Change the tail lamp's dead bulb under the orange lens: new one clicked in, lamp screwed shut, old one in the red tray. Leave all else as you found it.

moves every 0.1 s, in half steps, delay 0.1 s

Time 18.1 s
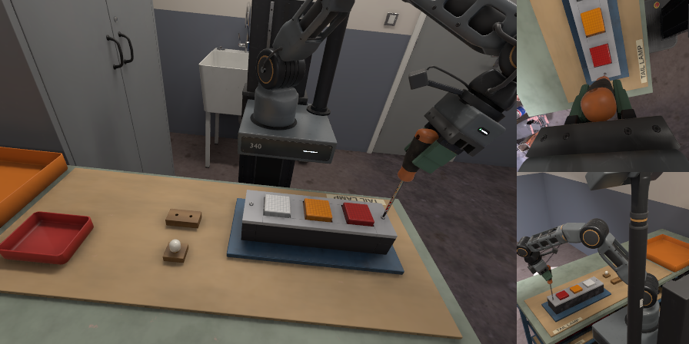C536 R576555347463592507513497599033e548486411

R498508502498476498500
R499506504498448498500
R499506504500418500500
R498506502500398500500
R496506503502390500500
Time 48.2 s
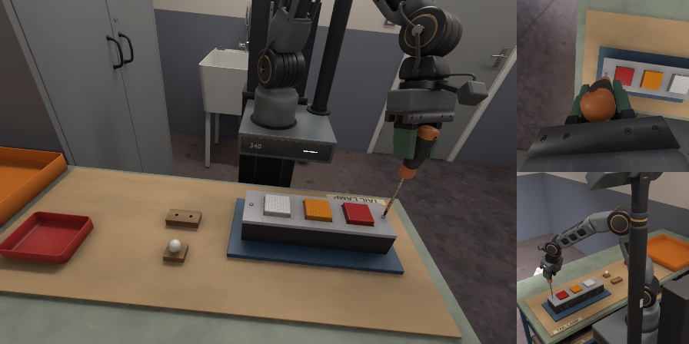C536 R574554348510593465403501476032e531471432

R498506498
R497514496
R499516496
R500514498500498500500
R498516498500478500500
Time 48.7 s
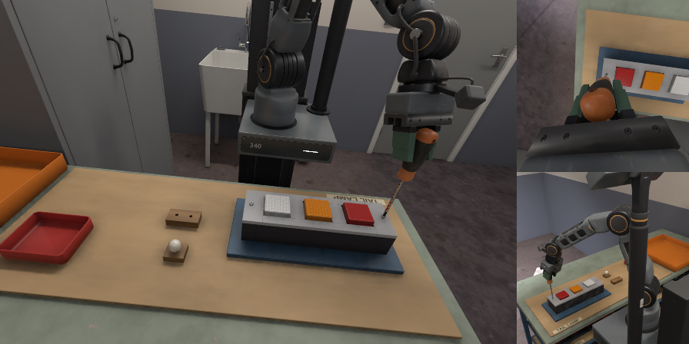C536 R574555348510593465403501476032e532471432

R498516498500454500500
R498516498500434502500
R498516498500424502500
R498516498500416502500
R498516498501408504500
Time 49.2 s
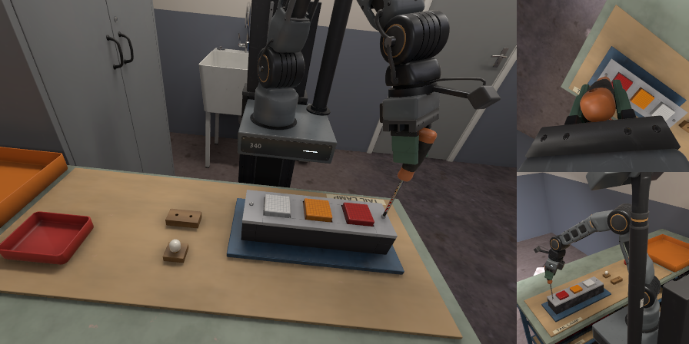C536 R574555348528593474429502430032e530471431

R500518498501402504500
R500518498501398504500
R500518498501396504500
R500518498499398504500
R500518498499396504500
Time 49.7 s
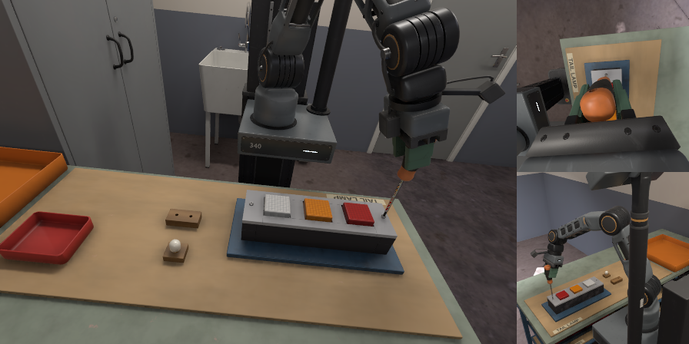C536 R574554347538592506514501401032e530476420

R500518498499396504500
R502518498499396504500
R502518498499394504500
R502518498499396504500
R500518500498398502500
